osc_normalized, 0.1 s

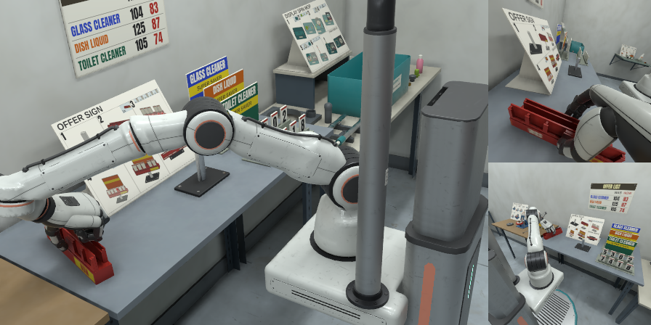R 621 356 899, 33 -11 -94, -25 -97 3, 46, tips 22 32 177, 33 99 178, 9 100 177, -14 57 94, -31 56 85. Base. Camera -358 980 1626, 52 -72 -46, -83 -55 -7

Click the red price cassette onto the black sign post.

[0.000, 0.000, 0.000, 0.000, 0.000, 0.000, 0.60, 0.000, 0.000, 0.000, 0.000, -0.011, -0.002, 0.000, -0.012, -0.002, 0.000, 0.000, 0.000, 0.000, 0.000, 0.000, 0.000, 0.000, 0.000]
